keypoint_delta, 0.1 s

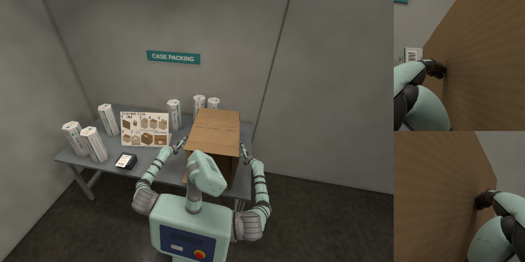R 282 1000 958, -76 46 46, 18 -53 83, 81, tips 11 -31 89, 13 113 86, 3 111 91. L -51 1001 1023, 88 47 12, -17 53 -83, 81, tips 8 31 88, 15 -111 89, 3 -111 91. Base. Camera 1157, 0 64 77, 100 0 0

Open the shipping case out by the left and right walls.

R502457503488486476488505487t501500501i505494505m501500501 L500457504504485475506505486t507500501i504501501m500500501 B500500500
